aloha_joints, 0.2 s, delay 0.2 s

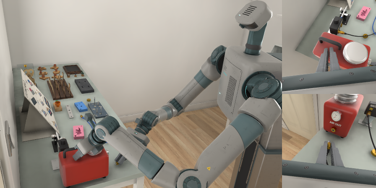R joints 25 22 -52 109 -160 51 19, 608 43 26, 60 58 -56, 67 -74 -4, 12. L joints 47 25 -33 88 -130 77 -7, 783 155 142, 49 -40 -77, -63 -78 0, 6. Torso joints 751. Base. Camera 628 1069 847, -9 -91 -41, -100 8 6
[0.820, 0.437, -0.572, 1.537, -2.268, 1.343, -0.116, 0.05, 0.431, 0.381, -0.901, 1.909, -2.800, 0.895, 0.336, 0.10, 0.751, 0.000, 0.000, 0.000]

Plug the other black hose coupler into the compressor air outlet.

[0.817, 0.430, -0.581, 1.513, -2.272, 1.341, -0.123, 0.06, 0.419, 0.288, -0.806, 1.940, -2.797, 1.103, 0.520, 0.00, 0.750, 0.000, 0.000, 0.000]
